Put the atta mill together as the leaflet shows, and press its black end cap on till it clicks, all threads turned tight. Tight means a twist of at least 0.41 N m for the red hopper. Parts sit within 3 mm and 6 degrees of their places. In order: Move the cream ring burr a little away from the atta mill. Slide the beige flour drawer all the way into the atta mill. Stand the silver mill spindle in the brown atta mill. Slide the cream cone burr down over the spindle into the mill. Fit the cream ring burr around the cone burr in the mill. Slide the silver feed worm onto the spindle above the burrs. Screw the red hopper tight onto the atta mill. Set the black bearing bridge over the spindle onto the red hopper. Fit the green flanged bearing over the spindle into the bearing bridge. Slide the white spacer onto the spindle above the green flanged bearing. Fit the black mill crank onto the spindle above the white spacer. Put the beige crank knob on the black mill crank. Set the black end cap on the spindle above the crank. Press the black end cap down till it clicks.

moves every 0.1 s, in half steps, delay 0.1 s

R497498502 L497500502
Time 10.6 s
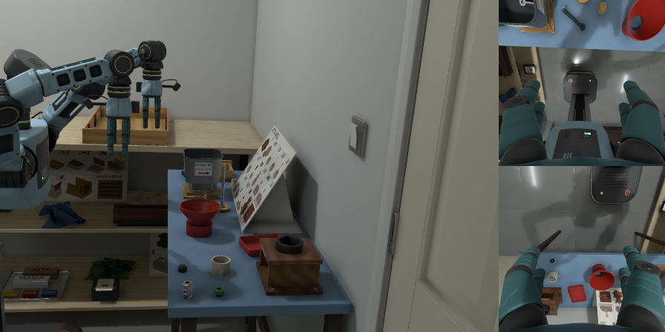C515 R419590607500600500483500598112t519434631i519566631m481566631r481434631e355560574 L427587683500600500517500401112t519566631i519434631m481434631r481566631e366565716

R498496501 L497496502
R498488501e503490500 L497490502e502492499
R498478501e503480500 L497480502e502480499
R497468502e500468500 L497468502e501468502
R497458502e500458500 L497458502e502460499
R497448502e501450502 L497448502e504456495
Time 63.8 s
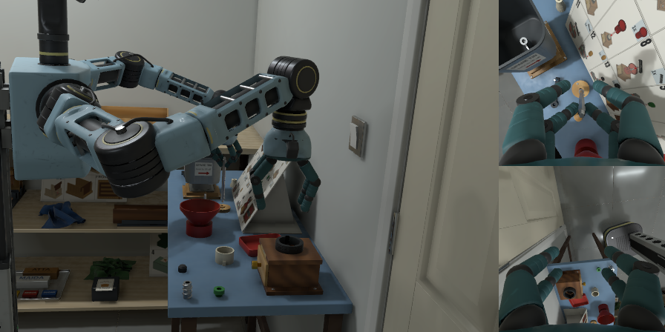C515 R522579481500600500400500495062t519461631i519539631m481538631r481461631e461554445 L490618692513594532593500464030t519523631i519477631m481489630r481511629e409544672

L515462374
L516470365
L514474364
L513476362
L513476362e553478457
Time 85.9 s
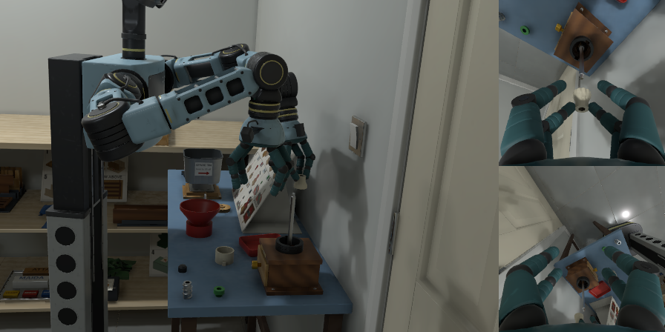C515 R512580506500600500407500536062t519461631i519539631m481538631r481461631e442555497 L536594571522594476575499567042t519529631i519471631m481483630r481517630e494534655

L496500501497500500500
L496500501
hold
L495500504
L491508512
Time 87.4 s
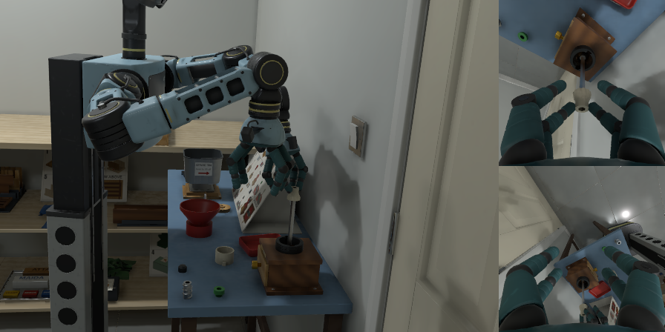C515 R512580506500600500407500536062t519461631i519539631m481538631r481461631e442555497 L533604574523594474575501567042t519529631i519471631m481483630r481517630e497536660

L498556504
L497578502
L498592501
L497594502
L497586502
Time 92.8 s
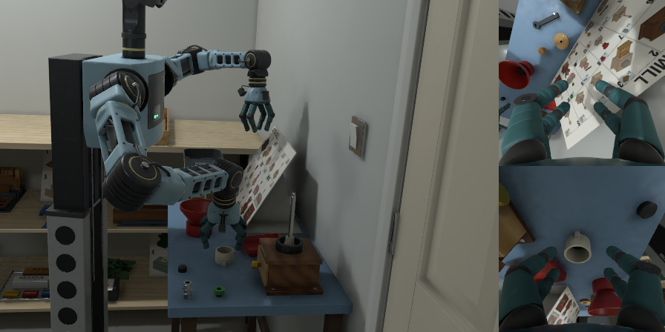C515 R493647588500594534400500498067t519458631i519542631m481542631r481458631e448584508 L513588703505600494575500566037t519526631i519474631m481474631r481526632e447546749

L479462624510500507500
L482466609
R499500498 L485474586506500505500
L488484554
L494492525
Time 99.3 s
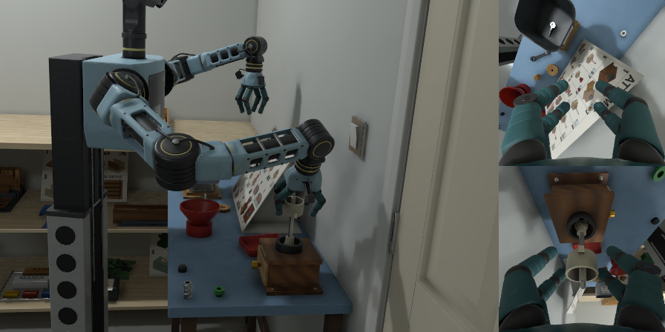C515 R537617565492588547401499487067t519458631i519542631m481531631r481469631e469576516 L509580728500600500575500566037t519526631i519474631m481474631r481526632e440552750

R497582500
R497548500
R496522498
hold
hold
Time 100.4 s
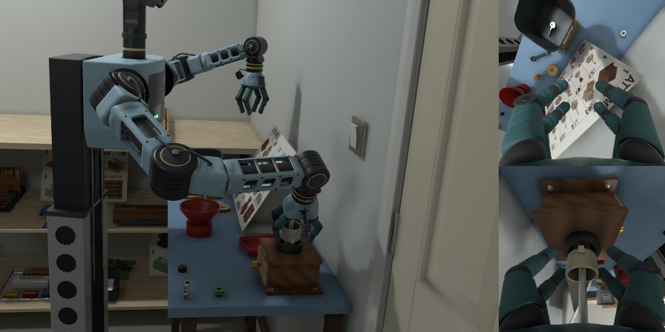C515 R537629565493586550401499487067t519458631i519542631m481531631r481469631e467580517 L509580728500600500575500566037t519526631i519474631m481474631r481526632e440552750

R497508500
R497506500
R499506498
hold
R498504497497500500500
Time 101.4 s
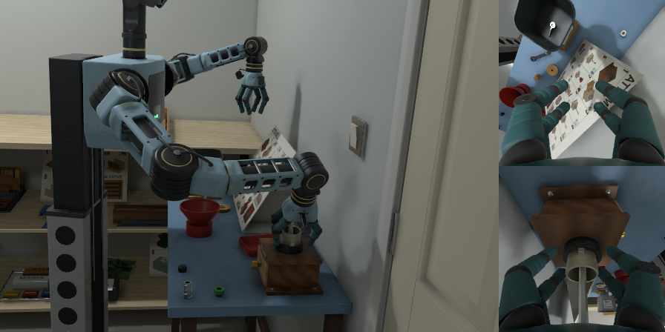C515 R537631565494591542401500487067t519458631i519542631m481531631r481469631e468580517 L509580728500600500575500566037t519526631i519474631m481474631r481526632e440552750

R497498502
hold
hold
R499504498497500500500
R497508500494500499500
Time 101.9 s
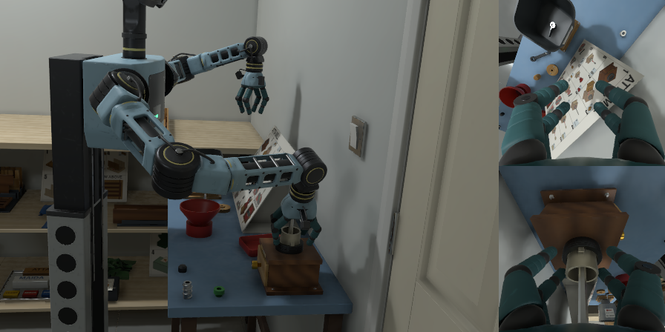C515 R537631566494592538401499487067t519458631i519542631m481531631r481469631e468579518 L509580728500600500575500566037t519526631i519474631m481474631r481526632e440552750

R497514500494500499500
R497516500496500498500
R497514500
R497510500
hold
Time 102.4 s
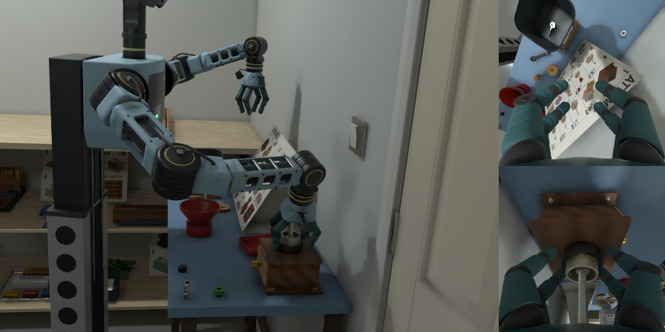C515 R537635566495594535401500487067t519458631i519542631m481531631r481469631e468580518 L509580728500600500575500566037t519526631i519474631m481474631r481526632e440552750

hold
R498500497
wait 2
Rm500493499r500508499
Rm500498500r500503500
R499496498t500499500i500501500m500501500r500499500
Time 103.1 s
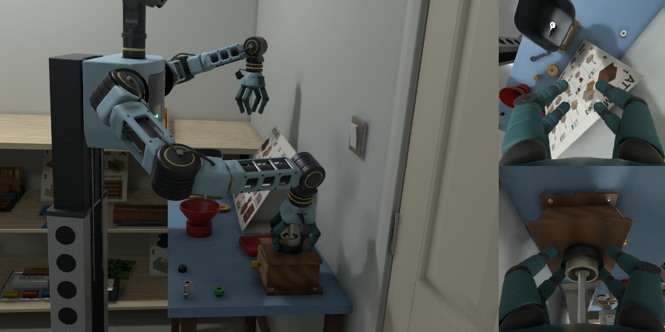C515 R537635566495594535401500487067t519458631i519542631m481531631r481468632e468580518 L509580728500600500575500566037t519526631i519474631m481474631r481526632e440552750

R497482500t500501500i500499500m500502500r500499500
R495468496t500502500i500498500m500501500
R480462477
R462468456500498500500m500507500r500493500
R440486438500492500500
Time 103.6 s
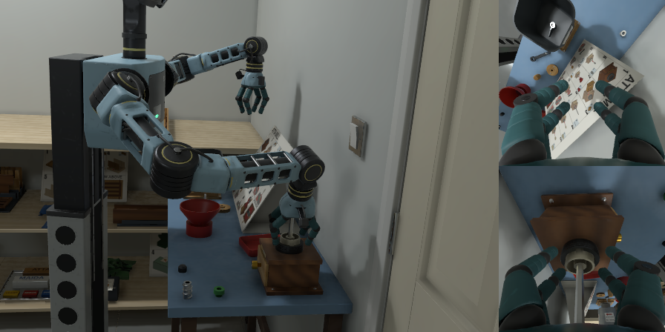C515 R534630563495594534401500487065t519460631i519540631m481534632r481466632e466578514 L509580728500600500575500566037t519526631i519474631m481474631r481526632e440552750

R425506431498482501500
R422514441500460500500r500497499
R425514454500438500500
R427512467500424500500
R428510474498418501500
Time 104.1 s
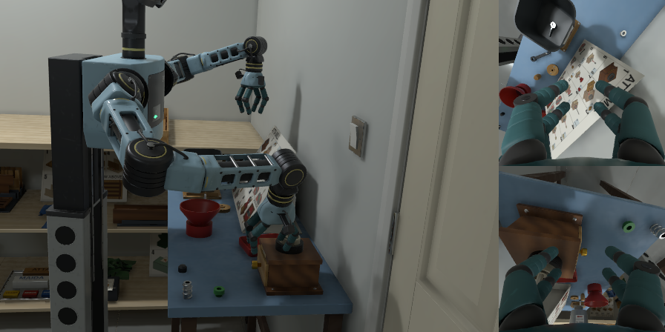C515 R518631551486594531410501456064t519460631i519540631m481540632r481460631e455575506 L509580728500600500575500566037t519526631i519474631m481474631r481526632e440552750

R429508479500416503500
R427508480500416503500
R424506482500416500500
R424506482500418500500
R424508485500418500500
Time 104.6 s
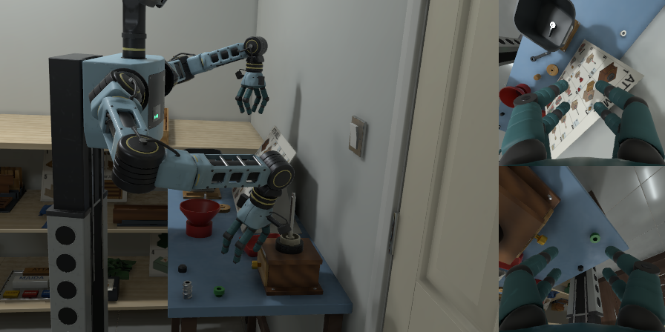C515 R502633546470594515454500411064t519460631i519540631m481540632r481460631e450572503 L509580728500600500575500566037t519526631i519474631m481474631r481526632e440552750

R426508486501418502500
R425510487501418502500
R425514487500420500500
R421524485500432500500
R424536485500450500500
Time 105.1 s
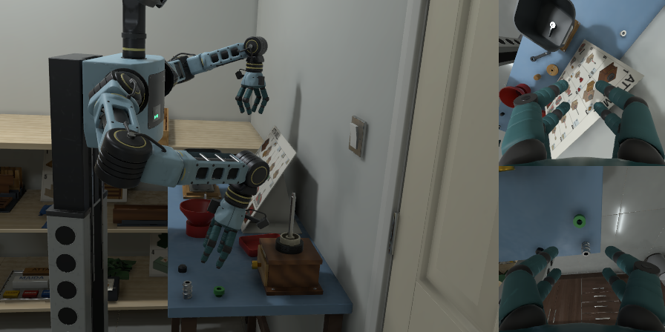C515 R485636542467594495513500401064t519460631i519540631m481540632r481460631e444569500 L509580728500600500575500566037t519526631i519474631m481474631r481526632e440552750

R446548488501472502500
R470554493
R488540497
R497520500500500500500
hold
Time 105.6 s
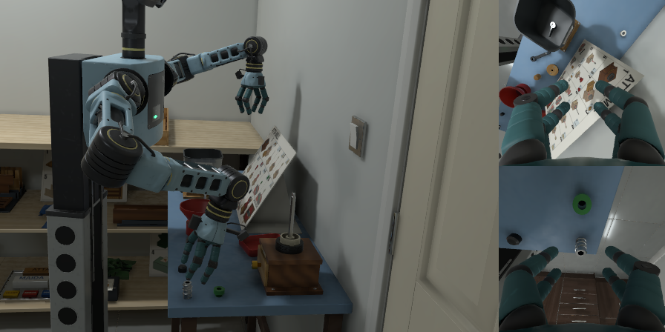C515 R478645541467594492526500403064t519460631i519540631m481540632r481460631e441569499 L509580728500600500575500566037t519526631i519474631m481474631r481526632e440552750

hold
hold
R500506500t500512500i500488500m500489499r500512500
R503514500
R504520502t500512500i500488500m500488500r500512500
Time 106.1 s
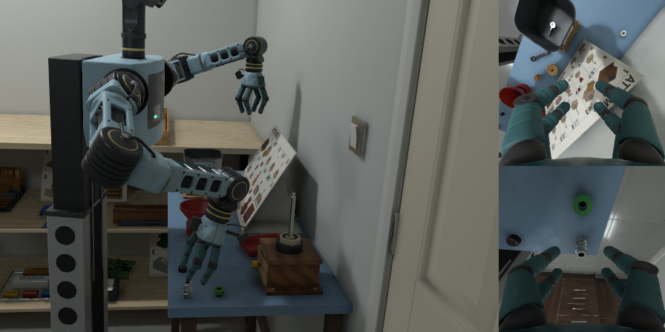C515 R479647541467594492526500403048t519468631i519533631m481533631r481467631e441570500 L509580728500600500575500566037t519526631i519474631m481474631r481526632e440552750

R502522503499500498500t500504499i500493499m500493499r500507499
R501524502t500503500i500496500m500496500r500504500
R500524503t500506498i500491498m500492498r500508498
R500522500t500500501i500499500m500500501r500500501
R500520500t500499501m500501501r500499501
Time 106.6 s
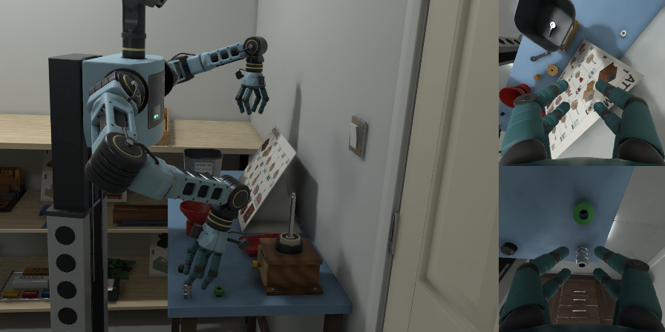C515 R479652541468594491526500403031t519476630i519523630m481524630r481477630e442573501 L509580728500600500575500566037t519526631i519474631m481474631r481526632e440552750

R499518498t500498501i500503501
R497516500m500501500r500499500
R497512500
R497510500
hold
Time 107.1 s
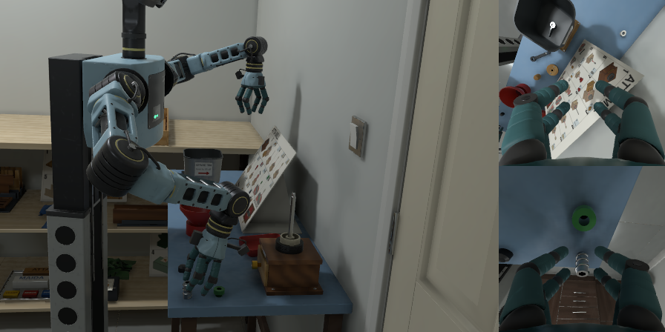C515 R479655541468594491526500403035t519474631i519526631m481526631r481474631e443574501 L509580728500600500575500566037t519526631i519474631m481474631r481526632e440552750

hold
hold
Rm500494500r500506500
Rm500491499r500509499
Rm500491499
Rm500491498r500509498
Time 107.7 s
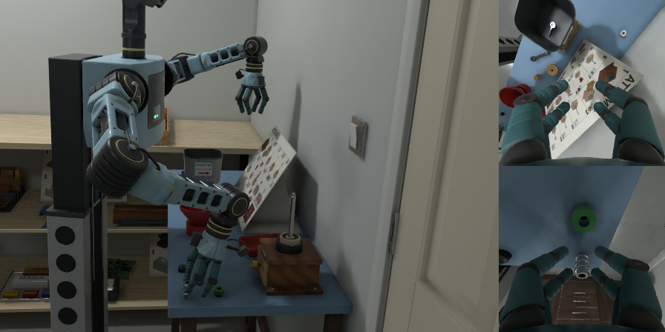C515 R479656541468594491526500403035t519474631i519526631m481519631r481481630e443574502 L509580728500600500575500566037t519526631i519474631m481474631r481526632e440552750

Rm500491498r500508498
Rm500490497r500509497
hold
Rr500509497
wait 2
R500476500500504500500
R500448500500510500500
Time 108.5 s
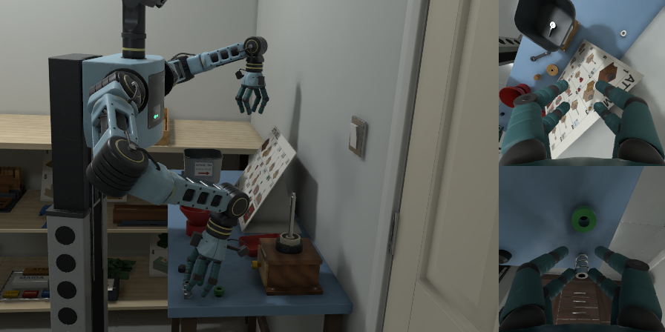C515 R479655541468594491526500403035t519474631i519526631m481517630r481482630e443574501 L509580728500600500575500566037t519526631i519474631m481474631r481526632e440552750

R500416500500520500500
R504396502502530499500
R520386507502540499500
R542386519503544500500
R562394528503544500500
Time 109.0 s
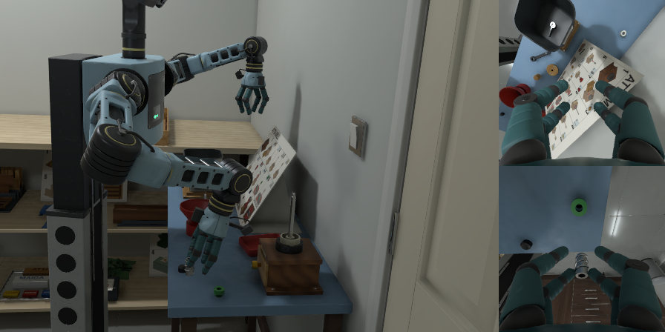C515 R482636542468595498506500400035t519474631i519526631m481517630r481482630e441566498 L508580728500600500575500566037t519526631i519474631m481474631r481526632e440552750

R575404536503544500500
R585412539502544499500
R590416542502544499500
R591420544500544497500e579508535
R592424546500544497500e579490535
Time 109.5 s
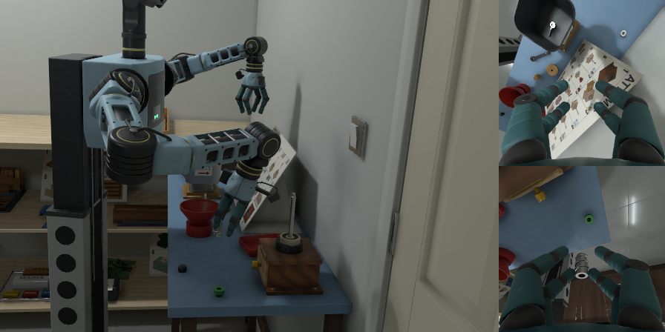C515 R500615551470595510472502404035t519474631i519526631m481517630r481482630e454569504 L509580728500600500575500566037t519526631i519474631m481474631r481526632e440552750

R592426546500544497500e577474535
R593426547502544496500e577464539
R594426544502544496500e574456542
R594428544499544496500e571456547
R594430544499544496500e566454550
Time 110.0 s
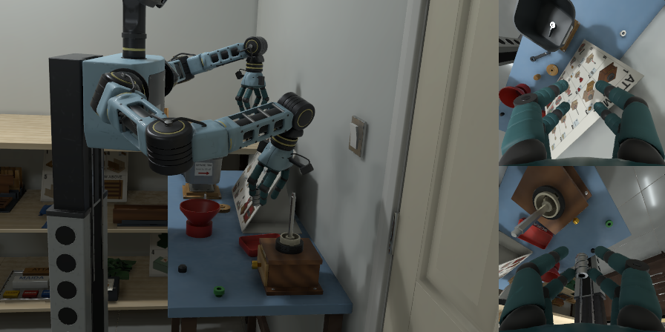C515 R521599561476595520442503418035t519474631i519526631m481517630r481482630e471562513 L509580728500600500575500566037t519526631i519474631m481474631r481526632e440552750

R588438544499542496500e560456552
R568468534499534496500e540470540
R544496522500526497500
R522510509500516497500
R506508501
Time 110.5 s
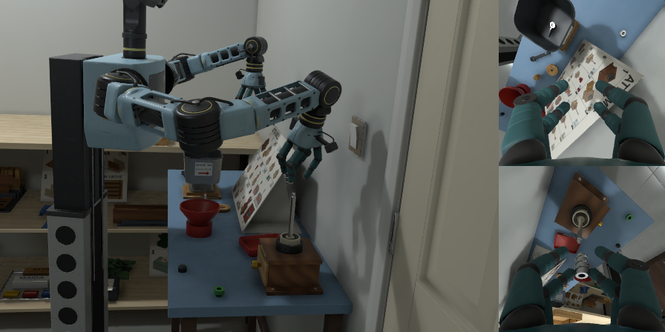C515 R537591569484596525423503437035t519474631i519526631m481517630r481482630e480556521 L509580728500600500575500566037t519526631i519474631m481474631r481526632e440552750

R499504498
hold
hold
R503506490
R508512481
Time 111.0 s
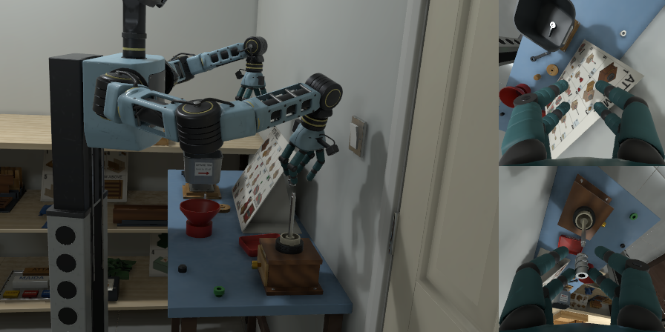C515 R537592569485596525422504438035t519474631i519526631m481517630r481482630e479556521 L509580728500600500575500566037t519526631i519474631m481474631r481526632e440552750

R510516477500500497500
R510518480
R506518485
R502520493
R499522498
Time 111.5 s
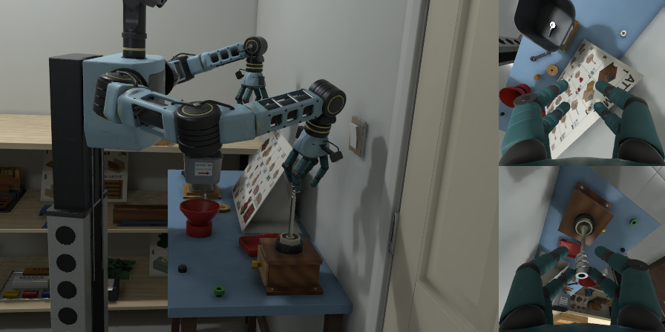C515 R540596566486596525422505438035t519474631i519526631m481517630r481482630e479557520 L509580728500600500575500566037t519526631i519474631m481474631r481526632e440552750

R498524501
R498528501
R497532500
R497546500
R496562498
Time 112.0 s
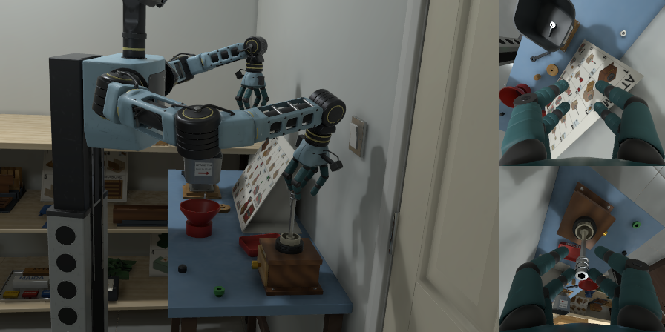C515 R540602566486596525422505438035t519474631i519526631m481517630r481482630e479560520 L509580728500600500575500566037t519526631i519474631m481474631r481526632e440552750

R497580500
R497588500
R497580500
R496564498
R498542497
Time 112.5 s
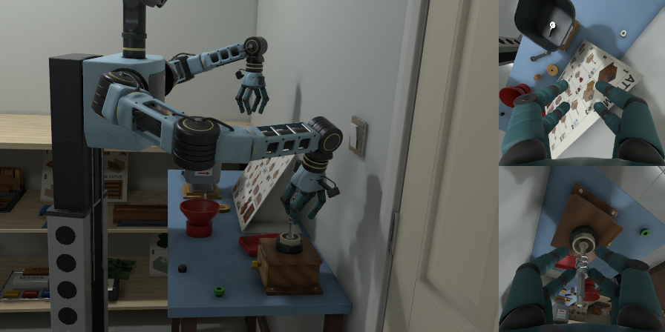C515 R540619566486596525422505438035t519474631i519526631m481517630r481482630e478567521 L509580728500600500575500566037t519526631i519474631m481474631r481526632e440552750

R497528500
R497518500
R497514500
hold
hold
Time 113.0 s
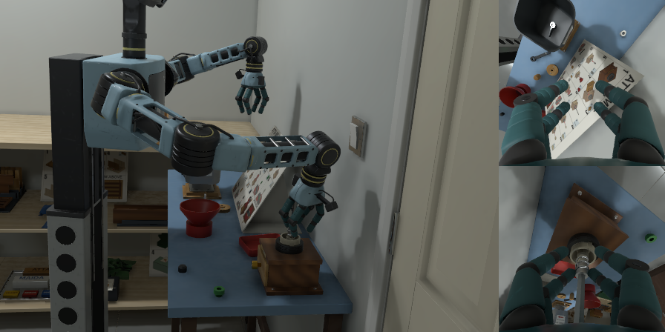C515 R540625566486596525422505438035t519474631i519526631m481517630r481482630e477568521 L509580728500600500575500566037t519526631i519474631m481474631r481526632e440552750

hold
hold
Rt500496501i500504501m500496499r500505499
Rt500479502i500522502m500517504r500483504
Rt500457497i500545496m500548500r500452500
Rt500448488i500557485m500564491r500437490
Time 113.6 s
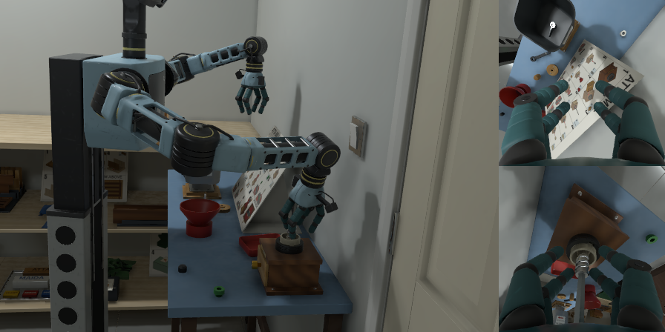C515 R540625566486596525422505438077t519452634i519545633m481533634r481466634e477568521 L509580728500600500575500566037t519526631i519474631m481474631r481526632e440552750

Rt500456482i500549480m500557483r500443482
Rt500474485i500530483m500537481r500462481
Rt500487489i500514489m500520485r500480486
Ri500505495
hold
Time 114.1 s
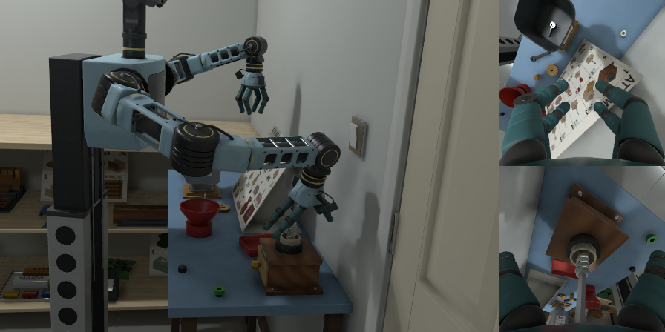C515 R540625566486596525422505438112t519408614i519594614m481592615r481407614e477568521 L509580728500600500575500566037t519526631i519474631m481474631r481526632e440552750

R497484500t500506504i500490507m500494504r500510506
R497454500497500500500t500506504i500494504
R487430512496498498500t500506504i500494504m500494504
R467426533492496496500i500495503m500495503
R445442557491494494500m500496503r500501501
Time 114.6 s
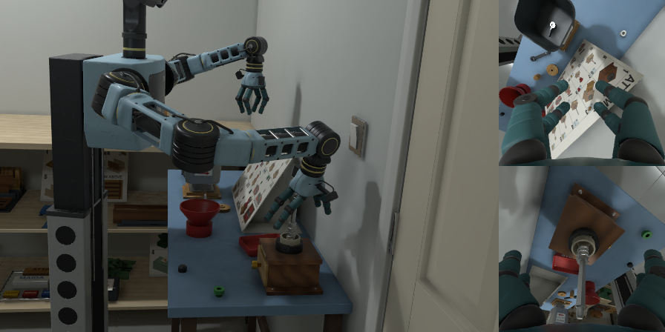C515 R538616568487597523422504437112t519416620i519586619m481585619r481417620e477565520 L509580728500600500575500566037t519526631i519474631m481474631r481526632e440552750

R427466576491494494500t500507504i500489507m500490506r500508505
R418486587491494494500t500501501i500497502m500497502r500504502
R414500592491494494500t500505503i500491505m500491505r500510505
R414508592492494496500t500497498i500504497m500504497r500496497
R414514592492494496500i500504497
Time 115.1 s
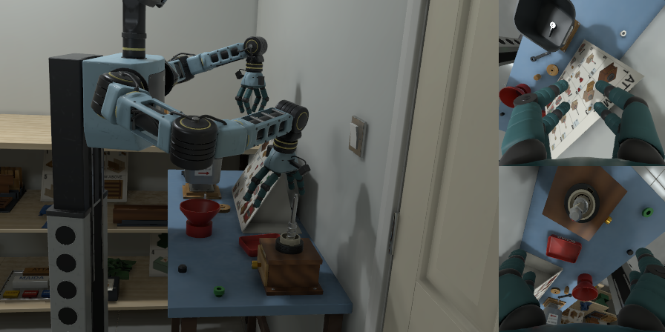C515 R521612586492599514425503434112t519420623i519578624m481578624r481423624e477565520 L509580728500600500575500566037t519526631i519474631m481474631r481526632e440552750

R415524590492494496500
R416536588491494494500
R430556573491496494500
R450580550491496494500
R471588527494496495500
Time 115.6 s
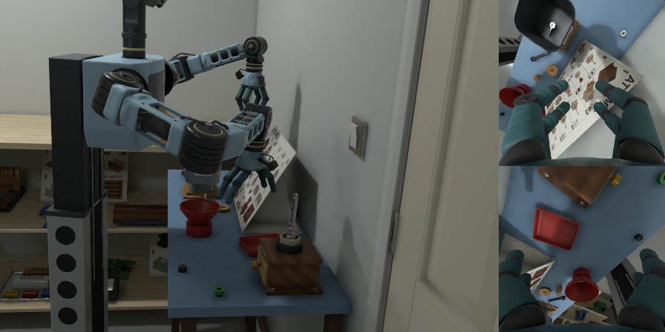C515 R506622604495600506428501431112t519417621i519583620m481583620r481417621e482570528 L509580728500600500575500566037t519526631i519474631m481474631r481526632e440552750

R484584509495496496500
R493560500
R496532498498498497500
hold
hold
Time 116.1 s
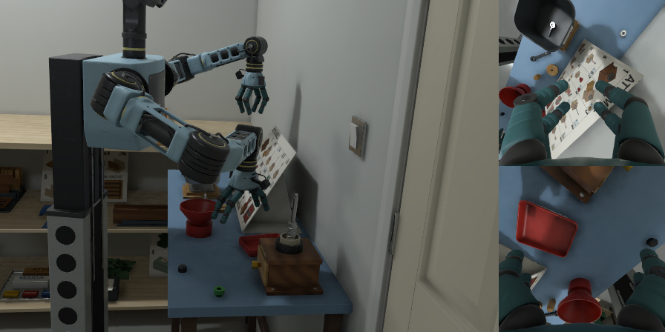C515 R504634605497600503429501429112t519417621i519583620m481583620r481417621e481575531 L509580728500600500575500566037t519526631i519474631m481474631r481526632e440552750

hold
hold
R499500498 B498500504
B494499515
B487498531
B481497546
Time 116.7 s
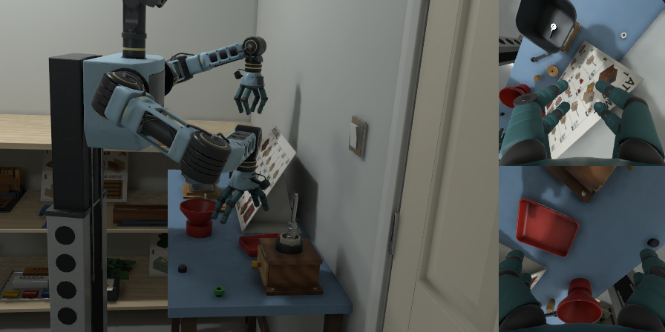C515 R503634608497600503431500427112t519417621i519583620m481583620r481417621e483575534 L504580730500600500573500568037t519526631i519474631m481474631r481526632e431552751

B476496558
B473495566
B471494569
B471494568
B474495563
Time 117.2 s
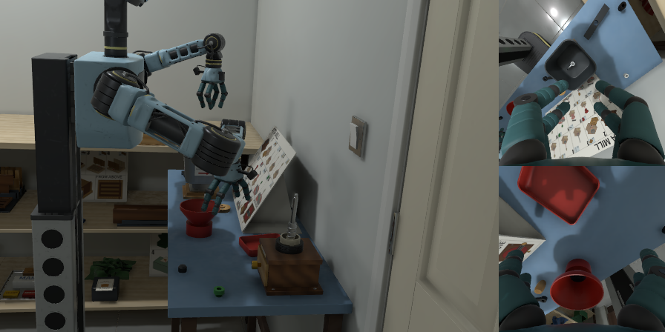C515 R490634627497600502450501413112t519417621i519583620m481583620r481417621e488575550 L463580746500600500555500583037t519526631i519474631m481474631r481526632e386552749

B478496554
B483497541
B489498526
hold
hold
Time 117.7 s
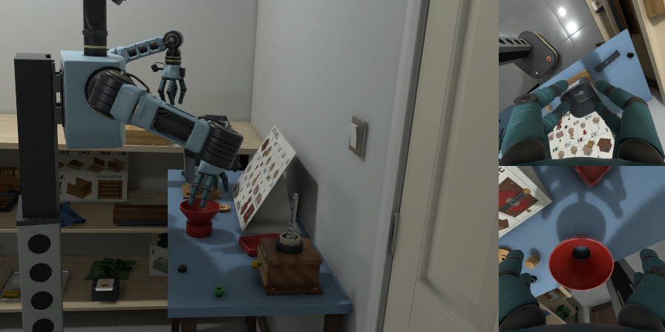C515 R479634637497600502464501407112t519417621i519583620m481583620r481417621e489575560 L433580751501600500541500591037t519526631i519474631m481474631r481526632e362551743

hold
hold
hold
hold
hold
